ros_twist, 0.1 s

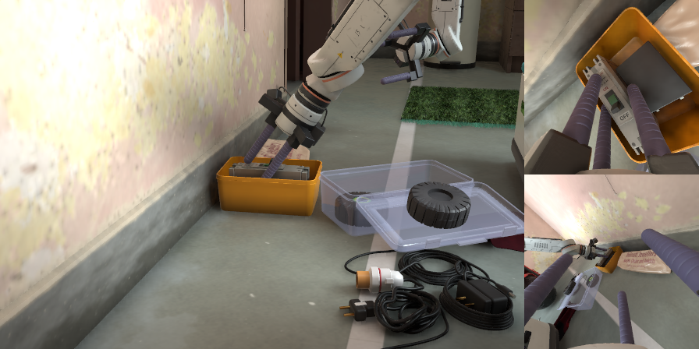R 565 -254 251, 65 76 -7, 76 -63 18, 116. L 740 197 83, 56 4 -83, -35 -89 -29, 47. Camera 438 1313 444, 25 -92 -31, -97 -26 -1

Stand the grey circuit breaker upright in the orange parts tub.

right_twist: {linear: {x: 0.000, y: 0.000, z: 0.000}, angular: {x: 0.00, y: 0.00, z: 0.00}}
right_gripper: {position: 0.116}
left_twist: {linear: {x: 0.006, y: -0.002, z: -0.016}, angular: {x: 0.01, y: 0.03, z: 0.04}}
left_gripper: {position: 0.057}
